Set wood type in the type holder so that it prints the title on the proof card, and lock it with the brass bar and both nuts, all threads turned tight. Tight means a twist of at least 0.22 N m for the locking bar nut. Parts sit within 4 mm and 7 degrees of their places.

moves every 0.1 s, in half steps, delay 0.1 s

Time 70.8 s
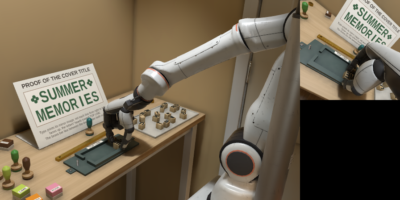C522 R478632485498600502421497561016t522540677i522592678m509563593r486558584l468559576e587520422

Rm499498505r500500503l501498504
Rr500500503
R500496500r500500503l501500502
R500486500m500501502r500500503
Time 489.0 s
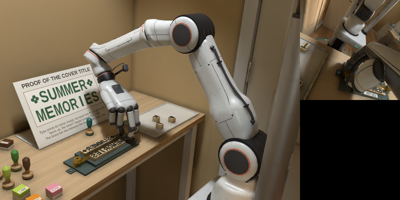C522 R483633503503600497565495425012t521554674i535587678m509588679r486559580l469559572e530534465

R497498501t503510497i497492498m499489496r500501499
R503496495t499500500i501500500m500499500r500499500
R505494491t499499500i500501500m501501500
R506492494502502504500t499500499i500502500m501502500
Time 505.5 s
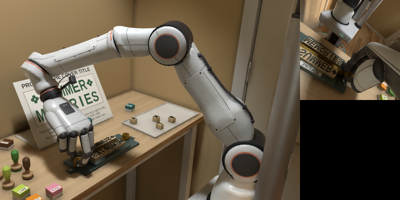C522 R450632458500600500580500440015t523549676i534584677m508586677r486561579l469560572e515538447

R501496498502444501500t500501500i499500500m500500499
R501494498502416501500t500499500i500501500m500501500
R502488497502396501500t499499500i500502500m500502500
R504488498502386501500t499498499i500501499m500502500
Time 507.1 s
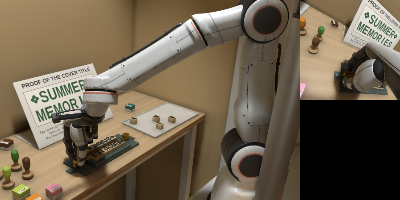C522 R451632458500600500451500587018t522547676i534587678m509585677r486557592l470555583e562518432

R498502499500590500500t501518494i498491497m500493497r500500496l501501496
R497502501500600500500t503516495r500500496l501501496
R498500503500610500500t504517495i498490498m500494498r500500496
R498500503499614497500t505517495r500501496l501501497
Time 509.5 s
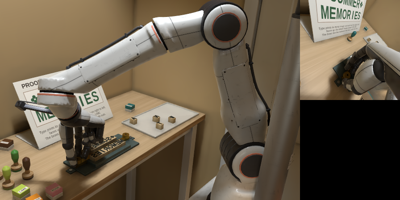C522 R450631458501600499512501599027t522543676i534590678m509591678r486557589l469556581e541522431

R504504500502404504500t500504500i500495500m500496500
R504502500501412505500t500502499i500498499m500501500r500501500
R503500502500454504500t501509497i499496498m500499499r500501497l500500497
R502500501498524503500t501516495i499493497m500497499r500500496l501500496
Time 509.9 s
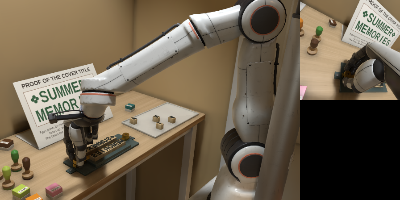C522 R451632458501600500446500584018t522547676i534587678m509585676r486557593l470556584e563518432

R500500500499572502500t501518494i498491497m500494498r500500496l501501496
R498500499500594500500t503521493i498489497m500493498r500500496l501501496
R497500501500604500500t504519494m500495498r500500496l501501496
R498500503498612499500t505519494i498489497m500494498r500500496
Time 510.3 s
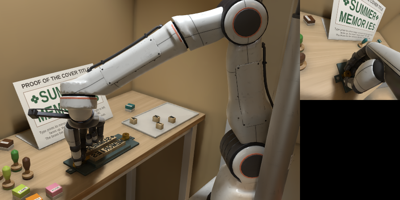C522 R450632457499600500508500600014t519549675i534586677m509583676r486557588l470557579e546521431

R498500503499618497500t505518494i498490497m500495498r499501496l500501497
R498500503498616496500t506517495i499492498m500496499r499501496l500501497
R499502506497616498500t506516496m500497499r499501496l500501497
R502502504497618498500t507514496i498495498r500501496l500501497
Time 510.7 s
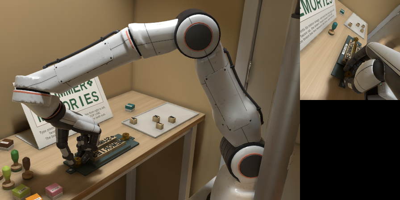C522 R449632458499600501582500557014t518549675i535582677m509586677r486558583l470558575e523531433

R506502501495620497500t508513496i497499499m500495498
R505502503496620500500t503511497i498501500m499493497r500502498l500501498
R503502502496614500500t501511497i499499500
R503502502496602500500t501512496m500492497r499502499
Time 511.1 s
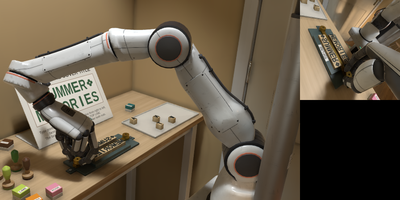C522 R450632458500600502599501483014t523549676i533582677m508586677r486559580l469559572e514537440

R503502502495578501500t501513496i499498499
R502500501496542502500
Ri499497499
R502500501t500513496i499495499
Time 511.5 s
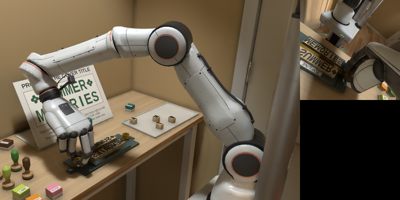C522 R450632458501600501580500441014t524550676i533584677m508586677r485560580l469559572e515538447

Rm500491497
R502500501499490502500t500509498i499497499m500494498
R503498499499460502500t500502500i500499500m500499500
R503496499502426501500t500499500i500501500m500501500
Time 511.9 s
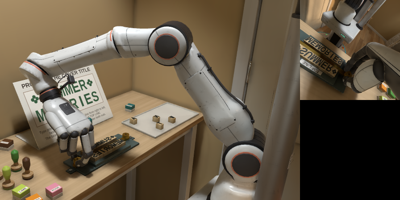C522 R450632458500600499588500452015t524549676i533584677m508586677r485560580l469559572e514538446

R502492497502402501500t500499500i500502500m500502500
R502488497503390499500t499499499i500502499m500502499
R503488499504384500500t499499499i500500499m500503500
R503492499504382500500t499498499i500502499
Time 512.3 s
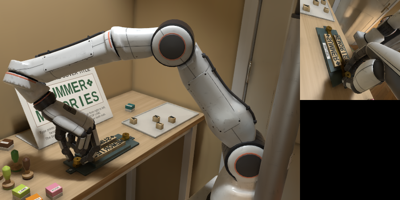C522 R450631458499600499595501530021t524546676i534587677m508589677r485560580l469559572e518534436

R504494498504382500500i500502500
R504496498503384499500
R504500498502386501500t499497501i500502501m500502500r501500504l500498505
R504504500503388502500t498500501i500501501m501498501r501497514l501496513
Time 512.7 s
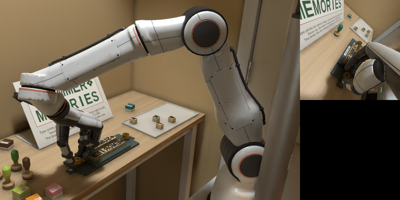C522 R450631458501600499537501593025t524544675i534590677m508590677r486560580l469559573e536524431

R505504499502392504500t498502501i500498501m501497501
R505504499502396504500r500498509
R504504500502406504500t499504500i500495500m500497500
R503502502500420504500t500502500i500499500m500501501l501500500
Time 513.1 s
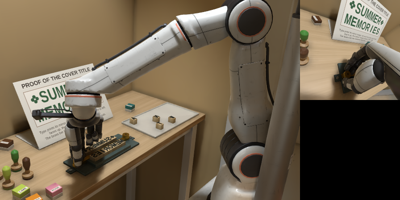C522 R451632457501600500468500595020t522545677i534588678m509585677r486557593l470555585e554519432

R502500501500474504500t501509498i499496499m500499500r499500498l501501498
R501500498501540503500t501517495i498493497m500496499r500500496l501500496
R499502497500582500500t502517494i498492497m500494498r500500496
R497502501498596499500t503515495i499491497m499493498r500500496l501501496
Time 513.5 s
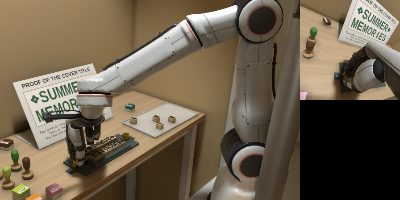C522 R451632457500600500475500597015t520549676i533587678m509583676r486557590l470555582e555519432

R497502501498606499500t504514496i499492498m500495499r500500496l501501496
R497502501498614499500r500500496
R496502502499616497500t504514496m500497499r500501496l500501497
R497502505499616497500t505513497i499494499r500501496l500501497
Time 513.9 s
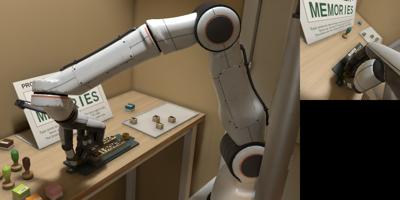C522 R450632457499600500546500589014t519548676i534585678m509582676r486557586l470556578e537524430

R500502504497616498500t506511497i498496499m500497499r499501496l500501497
R502502504497618498500i498499499m500496499r499501496l500501497
R507504499495620497500t504509498i498502500l500501497
R503504502496618500500t500508498i500502500r500502498l500501498
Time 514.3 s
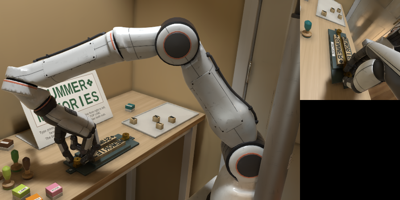C522 R450632458500600501600500509015t524548676i533583677m508585678r486558581l469558573e515536438

R503504502496610500500t499509497i499500500m500492497r500502499l500501499
R503502502496598500500
R502500501496548502500t500505499i500500501m500496499
R502498501498480503500t501500500i500499500m499500500r500499500l500499500
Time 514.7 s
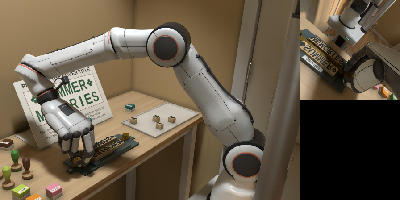C522 R450632458501600501585500448016t523548676i533584677m509586678r486560580l469559572e514538446

R501496498498424503500t500499500i500500499m500501500
R501490498499396502500t500498500i500501499m500502500
R501488498502386501500t499498500i500501499m500503500
R503488499504382500500t500498500i500499499m500503500
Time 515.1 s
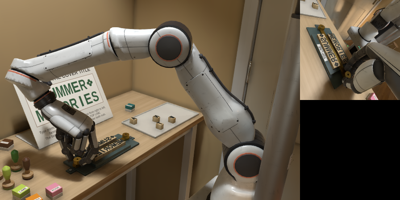C522 R450631458499600499599501514020t524546676i534586677m508588678r486559580l468558573e516535438

R504492498504382500500t499496500i500504501m500505500r500499505l501500503
R504494498504384500500t498496500i500505501m501504500l501499505
R504498498503382502500i500504501r500499510l502497505
R505502499503386502500l501498507
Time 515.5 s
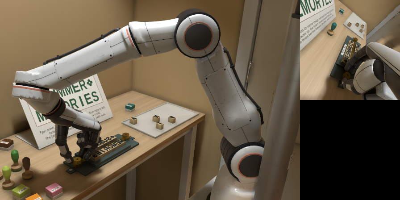C522 R450631458500600499551501586029t522541676i534591678m509592678r486558586l469557577e533526431

R504504500503390502500t499505500i500496500m500495500r500500508l501498508
R504504500502396504500t499505500l500500506
R503504499501400503500i500496500m500497501
R504504500501408503500t500499500i500501500m500501500
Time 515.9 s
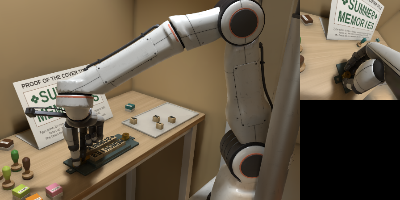C522 R450632457501600500481500598021t521545676i534588678m509586677r486558594l470555585e550520431

R503502502500432504500t501507498i499497499m500499500r500500498l500500498
R503500499500494504500t502517495i499493498m500496499r500500496l501500496
R500500500501556503500t503525491i498488496m500492497r500500496l501501496
R498502499500588500500t503523492i498488496r500500496l501501496
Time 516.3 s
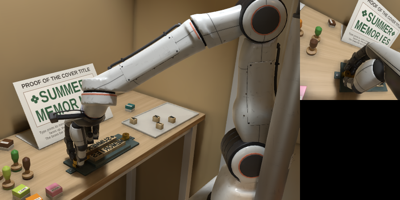C522 R451632457500600500463500593014t520549675i534587677m509582676r486558590l470556581e558518432

R497502501500600500500t504521493i498488496m500493497r499500496l501501496
R496500502498608499500t504520494i498489497r499500496
R498500503498612499500t505519494i498490497m500494498r500501496l500501497
R497502505499618497500t505518494i498491497m500495498r500501496l500501497
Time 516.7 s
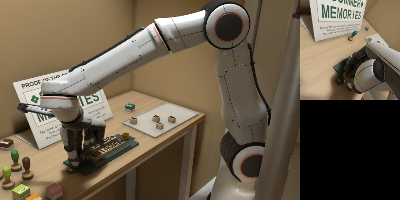C522 R450632457499600500532500595014t519549675i534585677m509582675r486557586l470557578e542522430

R497502505498616496500t506517495i498493498m500496499r500501496l500501497
R501502505497616498500t508515496i498494498r500501496l500501497
R505502503497620498500t511514497i497497499m500494499l500501497
R506504501495618497500t506514496i498501500r499502498l500501498
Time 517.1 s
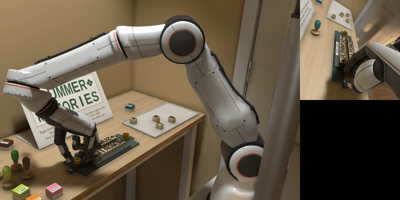C522 R449632458499600502594500535014t522548676i534582676m509586677r486559581l469558574e520532434

R502504504496616500500t502513496i499499500m500492497
R502504504496604500500t500512497r499502499
R502502504495590501500t500511497m500493497
R503502502496556502500i499499500m500494497r500501499
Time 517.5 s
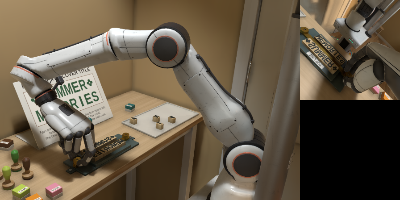C522 R450632458501600501585500448015t523549676i534584677m509586677r485561580l469559572e514538446

R503502502498520503500t500509497
Rm500493497
Rm500492497
R502500501499498502500t500508497m500493497
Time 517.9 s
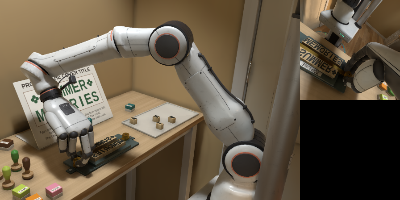C522 R450632458500600501580500440015t523549676i533585677m509586677r486561580l469559572e515538447

R502500501500472500500t500503499i500499500m500497499
R502498501500438500500t500499500i500501500m500501500
R503494499502410501500
R503488499502394501500t499499500i500502500m500502500
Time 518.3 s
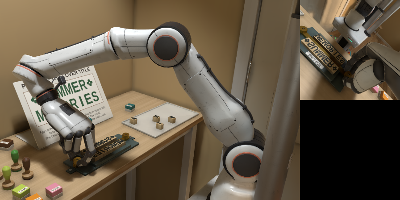C522 R450632458499600499598501478019t524547676i533587678m509587677r486561580l469559572e514538443

R502486497503384499500t499498500i500501500m500502500
R501490498504382500500t499498500i500500499m500504500
R504494498504382500500t500497500m500503500
R504494500504382500500t499497500i500503500r500498503l501498503
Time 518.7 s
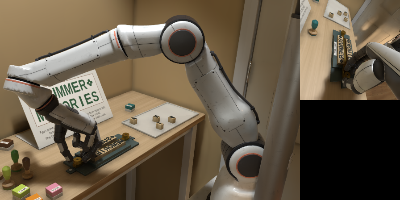C522 R450631458500600499579501562024t523544676i533589678m509590677r486561580l469559572e524530433

R503498499503386502500t499497500m500501500r500499505l500498505
R504502498503390502500t498499501i500501501m500501501r500497512l501497510
R505504499502392501500t499503501i500496501m500497501r500498511l501498510
R504506500501394503500i500495500
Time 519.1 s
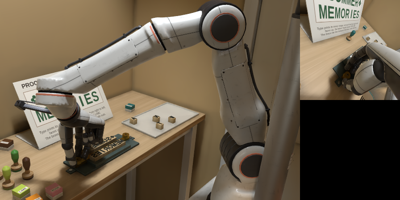C522 R450632457501600499504501600026t521542677i533590679m509589677r486557591l470556582e546521431

R503504502502402504500t500506500i500494500m500497501
R504502500502412504500t500503499i500497499m500501500
R504502500500448504500t500509497i499495498m500499500r500500498l500500498
R504502500498514503500t501514495i499492497m500498499r500500496l501500496
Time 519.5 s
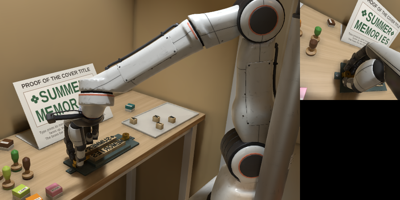C522 R451632457501600500448500585018t522546677i534587678m508584676r486557593l470555585e560518432

R500502500499568502500t501515496i499491497m500497499r500500496l501501496
R498502499500594500500t501515496i498490497m500496499r500500496l501501496
R499502502500602500500t503515496r500500496l501501496
R499502502499608497500r500501496
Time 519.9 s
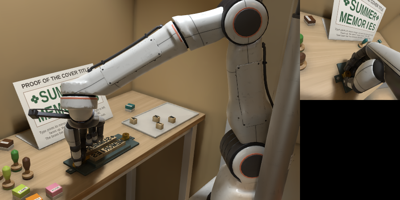C522 R450632457499600500497500600015t519548676i534585678m508583675r486557588l470556580e551519431

R498502503498614496500t505514496r500501496l500501497
R498502503497618498500t505512497i499492498m500498500r500501496l500501497
R500502504497616498500i499494498m500499500r500501496l500501497
R502502504497618498500t506510498r500501496l500501497
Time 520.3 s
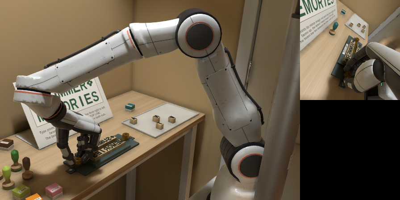C522 R449632458499600501574500568015t518548676i535583678m508585676r486558583l470558575e528528431

R506504501497620498500t505509497i498499499m500497499r499501497
R504504500497616498500t502508498i499501501m500494498r499502498l500501498
R503504502496616500500t500508498i499501501
R503504502495600501500t500509498m500494498r500502499
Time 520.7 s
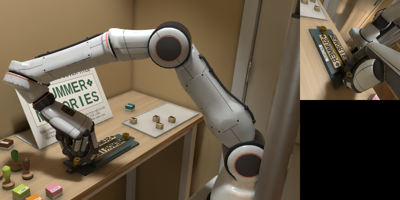C522 R450632459500600502599500484014t523548676i534581677m508587677r486560580l469559573e514537440

R502504501495570501500t500507498i499500500m500495498
R501502498495508501500t501502499i501500500m500498499r500499500
R501498498496444502500t501499500m500501500
R502492497501406503500t500498500i500500499m500502500
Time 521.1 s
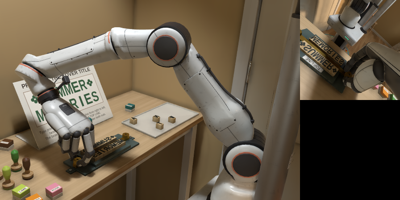C522 R450632458500600500590500457016t524548676i534583677m508586677r486560580l469559572e514538446

R502488497501388503500t499498500i499500499m500503500
R501488498502382501500t499499499i499498498m500503500
R500488504504380500500t499497499i500499498m500504500r500499503l500499502
R502492501504382500500t498496500i500504500m500503501r500496504l501496504
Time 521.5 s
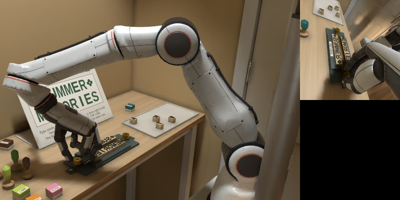C522 R450631458500600499587501549023t523544676i534585676m508590677r486559580l469559572e521532434

R504496498503384502500i500506502r500498508l501497507
R504500498503388502500m501501501l501499505
R504502500503388502500t499502500i500500501m501498500r500501509l501500508
R504504500502392504500t500505500i500494500m501495500
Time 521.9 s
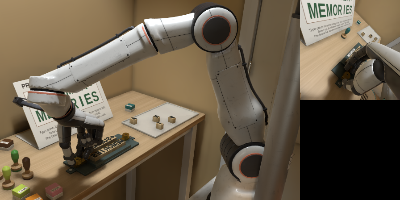C522 R450631458501600499529501596030t522541676i534591678m509593678r486557588l469556579e536524431

R504504500501398503500t500505500m500495500r500500505
R504506500501404503500t500504500i500495499m500496500
R504502500501414503500t499500500m500502501
R503502499500468504500t500508497i499495498m500501500r500501498l500500499
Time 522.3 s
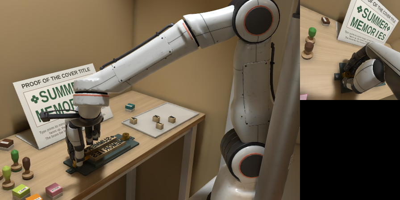C522 R451632458502600500449501586018t522545677i534587678m509583676r486557594l470556584e562518432

R502502501500534504500t501516495i498490497m500497499r500500496l501500496
R501502498499578502500t502519494i498489497m500494498r500500496
R498502499500596500500t503518495i498489497m500493498r500500496l501501496
R497502501499606497500m500495499r500500496l501501496
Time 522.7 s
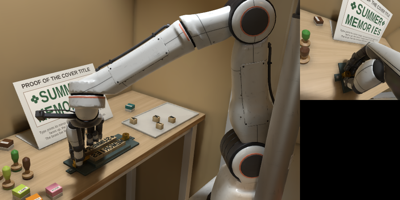C522 R450632457499600500492500600014t519548675i534585678m509582675r486557589l470556580e550520431

R497502501499612497500t505517495r500500496
R498502503499616497500t506515496i498491497r500501496l500501497
R498502503498618499500t506513497i498492498m500497499r500501496l500501497
R500502504497616498500t506512497i498493498m500498499r499501496l500501497
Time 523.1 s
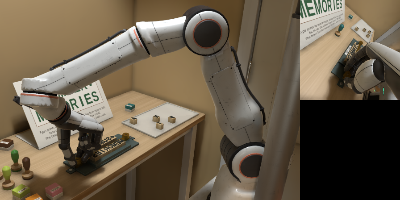C522 R450632457499600501563500578014t518548676i534583678m509583676r486557585l470557576e531526431

R502502504495618497500t507511497i498496498m500497499r499501496l500501497
R505504499494618499500t504509498i498500500
R505504499496616500500t500508498i500503501m499493498r500502498l500501498
R503504499496612500500t499508498i499501501m499491497l500501499
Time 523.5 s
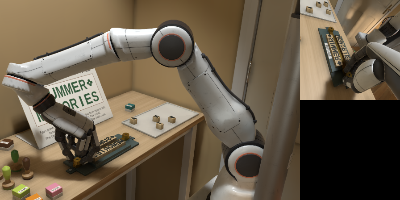C522 R450632459499600502600501500014t524549676i534580676m509587677r486558581l469558573e515536438

R503504499496598500500r500502499
R501504498495568501500t499507498i500501501m500493498r499502499
R499502497496534502500i500502501m500494498
R499502497t499506498i500501500
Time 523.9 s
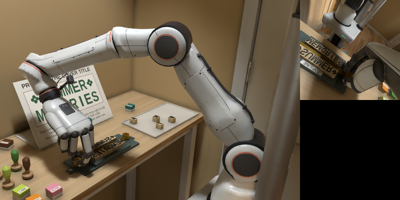C522 R450632459501600501581500441014t523549676i534582678m508587678r486561580l469559572e514538447

Rt498505498
Rt497504499i499498499m500492497
R500500500499484502500t498502500i500499500m500496499
R501498498499452502500t500501500i500500501m500499500
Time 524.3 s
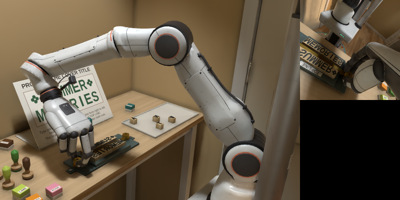C522 R450632458501600500581500442016t524548676i534583678m508587678r485561579l469559572e515538447

R499494497499422502500t501500500i500501500m500501500
R501490498502400501500t500499500i500501500m500503500
R502488497503386502500t500498499i500502499m500503500
R503488499504382500500t499498499i500499499m500504500
